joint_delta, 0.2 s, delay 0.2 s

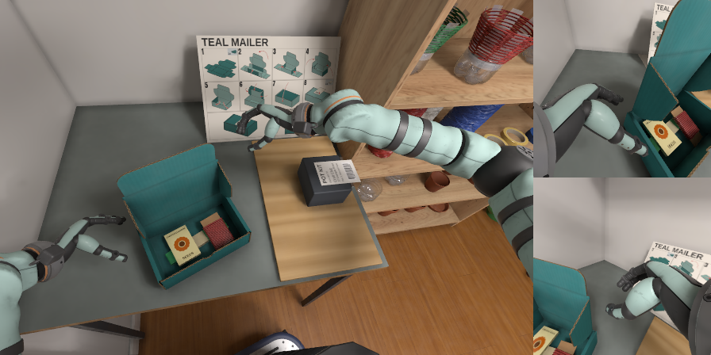R joints 61 56 -53 100 74 -44 79, 568 -88 241, 5 66 -75, 99 7 13, 35, tips 13 16 104, 17 62 104, 3 64 105. L joints 24 29 0 93 90 -88 56, 512 207 114, -16 -74 -66, -98 4 20, 81, tips 13 9 103, 18 -84 106, 4 -88 106. Torso joints 314. Base. Camera 230 78 654, 47 -32 -82, -43 -90 11

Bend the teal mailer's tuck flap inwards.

R597439462542399285661501t500499500i500501500m500500501 L524477439467454493505500t500499501i500497499m500500500 B500500500
